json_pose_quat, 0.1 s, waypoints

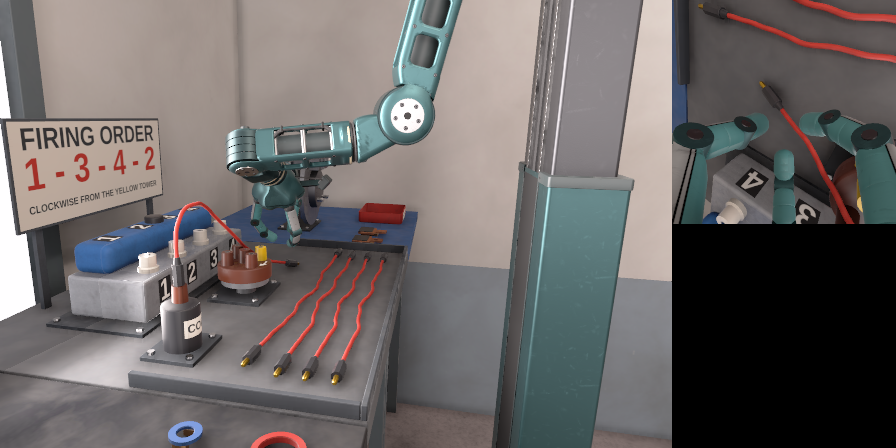R 380 -93 893, 2 -44 -90, 27 87 -42, 32, tips 0 -24 152, 21 12 152, -21 12 152. Base. Camera 98 814 1130, 19 -96 -22, -98 -19 2
{"arm": {"position": [0.380, -0.093, 0.893], "rotation": [0.042, 0.131, 0.965, -0.224], "gripper": 0.032, "thumb": [0.000, -0.024, 0.152], "index": [0.021, 0.012, 0.152], "middle": [-0.021, 0.012, 0.152]}, "base": [0.000, 0.000, 0.000]}

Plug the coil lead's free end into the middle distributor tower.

{"arm": {"position": [0.389, -0.103, 0.884], "rotation": [-0.003, 0.069, 0.958, -0.277], "gripper": 0.033, "middle": [-0.022, 0.013, 0.153]}}
